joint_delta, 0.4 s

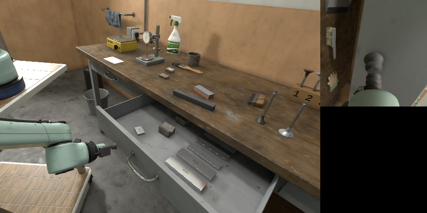R joints 69 85 37 132 -68 -26 19, 669 -105 33, 59 69 -42, -7 56 82, 40. Camera 819 -571 542, 2 83 -55, 100 2 7

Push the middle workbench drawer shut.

R496500500501506497496500
